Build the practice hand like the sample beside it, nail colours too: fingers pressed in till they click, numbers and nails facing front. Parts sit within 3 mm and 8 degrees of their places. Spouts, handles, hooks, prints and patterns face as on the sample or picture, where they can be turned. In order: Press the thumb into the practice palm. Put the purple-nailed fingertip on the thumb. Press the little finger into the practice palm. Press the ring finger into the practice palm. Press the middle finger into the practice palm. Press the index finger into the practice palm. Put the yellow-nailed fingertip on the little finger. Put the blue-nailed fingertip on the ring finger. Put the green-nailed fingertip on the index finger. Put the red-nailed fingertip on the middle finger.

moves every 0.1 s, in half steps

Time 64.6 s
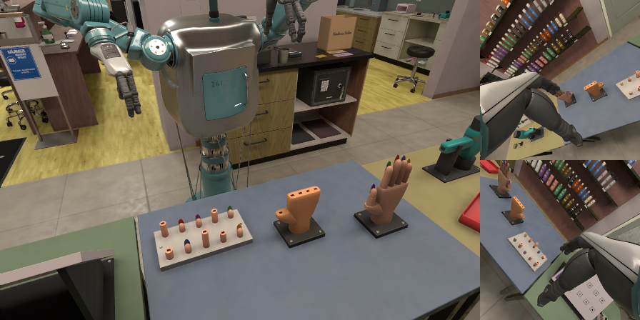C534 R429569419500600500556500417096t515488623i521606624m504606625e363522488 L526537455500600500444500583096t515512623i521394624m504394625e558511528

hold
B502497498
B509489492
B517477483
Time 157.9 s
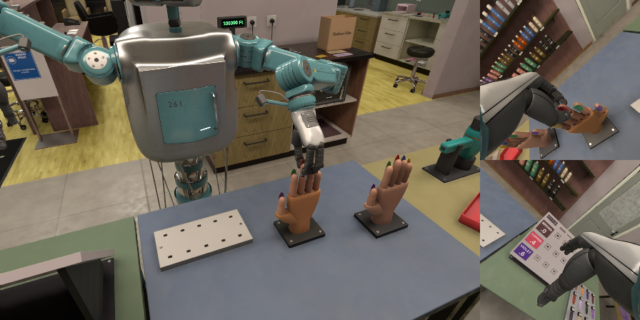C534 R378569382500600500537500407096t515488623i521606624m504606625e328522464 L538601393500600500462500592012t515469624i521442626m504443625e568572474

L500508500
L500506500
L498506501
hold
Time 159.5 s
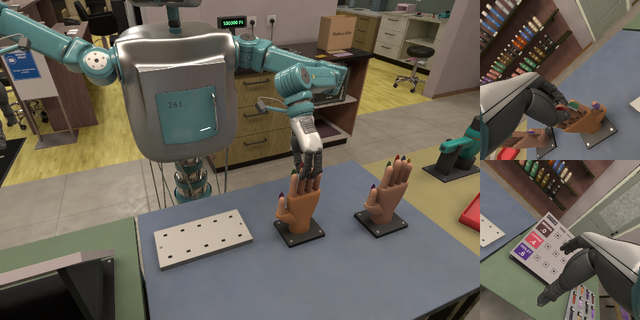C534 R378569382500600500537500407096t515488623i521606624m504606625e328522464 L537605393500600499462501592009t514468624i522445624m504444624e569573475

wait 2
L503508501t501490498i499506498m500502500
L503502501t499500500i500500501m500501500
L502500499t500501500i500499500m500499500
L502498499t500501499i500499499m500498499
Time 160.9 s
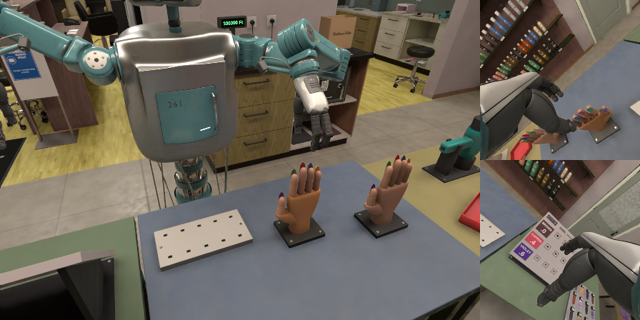C534 R378569382500600500537500407096t515488623i521606624m504606625e328522464 L538582399500600500462500592063t515493625i521415625m504415625e570562476

L510518593
L507534587
L506538574
L506532561
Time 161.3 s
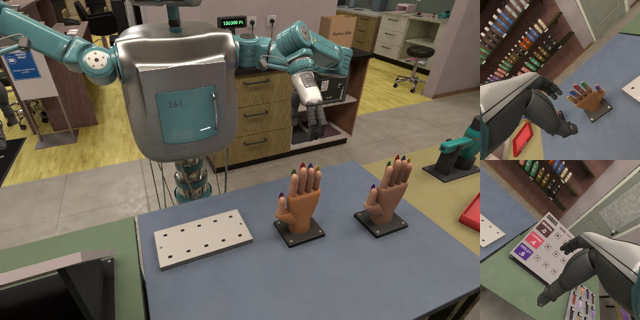C534 R378569382500600500537500407096t515488623i521606624m504606625e328522464 L540587417500600499462501592070t515496624i521411625m504411625e577565491

L503524544
L502516529
L501508513
hold
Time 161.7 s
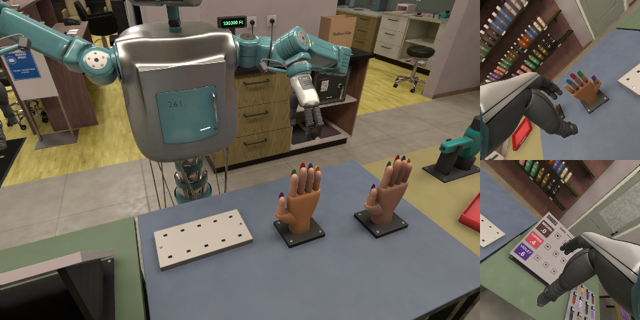C534 R378569382500600500537500407096t515488623i521606624m504606625e328522464 L540591424500600500462500592070t515496624i521411625m504411625e579566498

hold
hold
hold
hold
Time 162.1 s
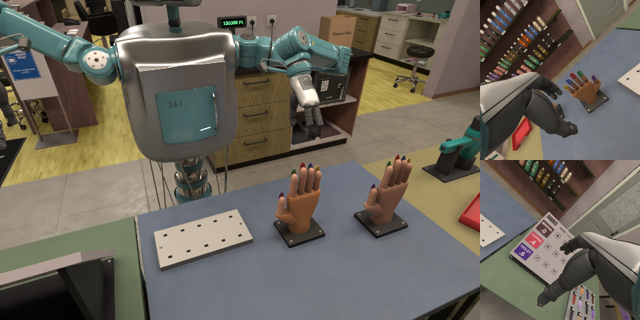C534 R378569382500600500537500407096t515488623i521606624m504606625e328522464 L540591424500600500462500592070t515496624i521411625m504411625e579566498

hold
hold
hold
hold
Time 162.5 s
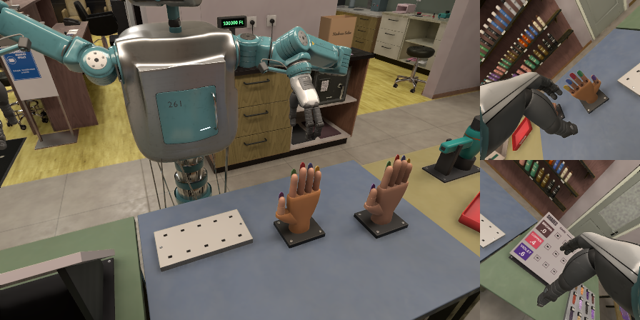C534 R378569382500600500537500407096t515488623i521606624m504606625e328522464 L540591424500600500462500592070t515496624i521411625m504411625e579566498

done
